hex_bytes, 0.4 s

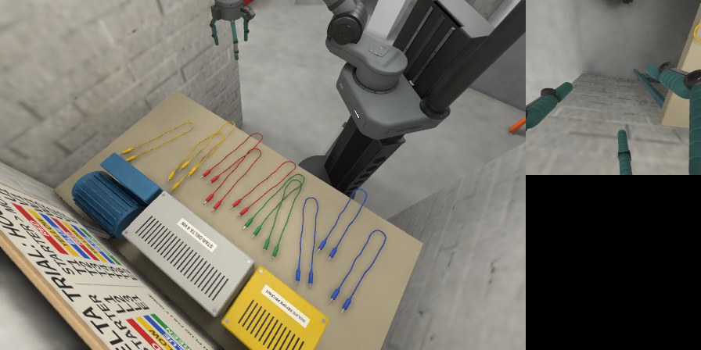R -107 654 921, 0 100 0, 25 0 -97, 128. Base. Camera 831, 2 90 45, 100 -3 0

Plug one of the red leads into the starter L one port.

8017FF9A7800800800000800800800
